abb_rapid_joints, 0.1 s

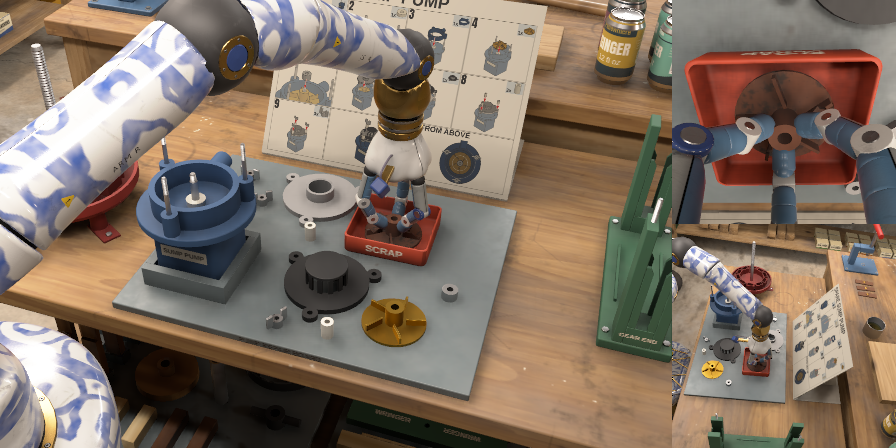R joints 25 63 0 56 0 61 -84, 621 -263 845, 1 0 -100, 52 86 0, 17, tips 0 -16 145, 15 9 145, -14 8 146. Torso joints 537. Base. Camera -247 -452 1530, 75 24 -62, 31 -95 1
MoveAbsJ [25.0,62.7,-0.1,56.0,0.1,60.7,-84.1], vmax, fine, tool0;
g_MoveTo 17.0;
Set_thumb [0.0,-16.3,145.0];
Set_index [14.9,8.5,145.4];
Set_middle [-13.9,7.9,145.6];
Set_torso [537.4];
Set_base [0.0,0.0,0.0];

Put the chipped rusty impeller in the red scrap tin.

MoveAbsJ [25.0,62.4,-0.1,56.4,0.1,60.6,-84.1], vmax, fine, tool0;
g_MoveTo 5.5;
Set_thumb [0.0,-14.3,144.0];
Set_index [11.9,6.5,143.9];
Set_middle [-11.0,6.3,144.1];
